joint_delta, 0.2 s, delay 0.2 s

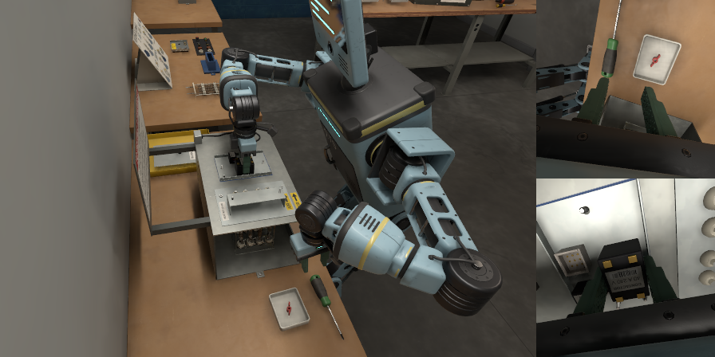R joints 122 21 -89 111 97 -91 -90, 410 -38 992, 0 0 -100, 1 100 0, 44. L joints 120 82 -94 135 -82 95 -34, 313 350 955, -14 0 -99, 99 5 -14, 42. Torso joints 421. Base. Camera 618 822 1715, -24 -71 -66, -96 27 6

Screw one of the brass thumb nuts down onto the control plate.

R499499501496504498497514 B500500500
